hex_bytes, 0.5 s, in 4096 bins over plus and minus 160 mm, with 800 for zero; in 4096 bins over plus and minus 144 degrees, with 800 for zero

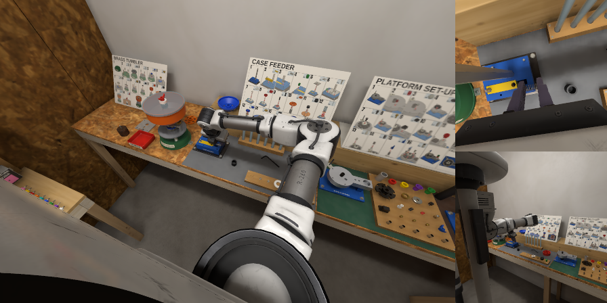R -41 592 557, 14 93 35, 93 0 -38, 23. Base. Camera 677, 0 77 64, 100 0 0

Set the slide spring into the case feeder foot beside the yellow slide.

828717891800800800CE4800800800
